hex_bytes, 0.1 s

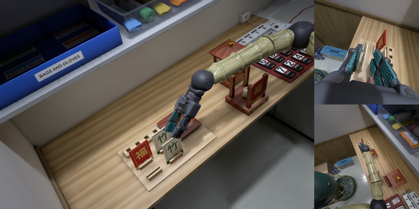R -71 820 646, -59 64 -49, -61 4 79, 33. Camera 1901, -12 71 70, 99 17 0

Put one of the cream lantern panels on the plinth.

7E380289C8017FB810B48
